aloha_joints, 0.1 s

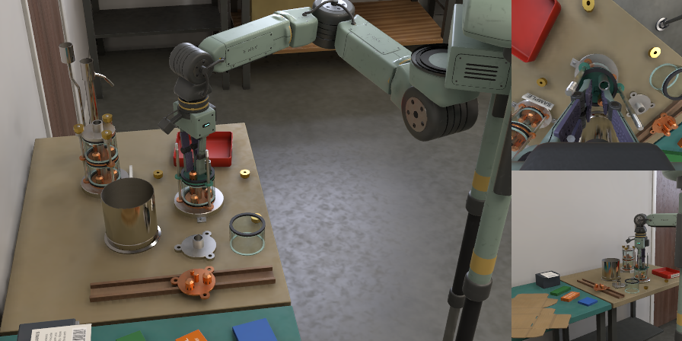R joints 51 97 -89 105 -83 89 1, 721 16 108, 0 0 -100, -80 60 0, 15. Torso joints 580. Base. Camera 267 1300 1026, 20 -80 -57, -97 -24 0
[0.884, 1.693, -1.549, 1.824, -1.450, 1.560, 0.019, 0.13, 0.580, 0.000, 0.000, 0.000]

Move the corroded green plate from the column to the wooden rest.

[0.884, 1.690, -1.552, 1.824, -1.453, 1.558, 0.018, 0.00, 0.580, 0.000, 0.000, 0.000]
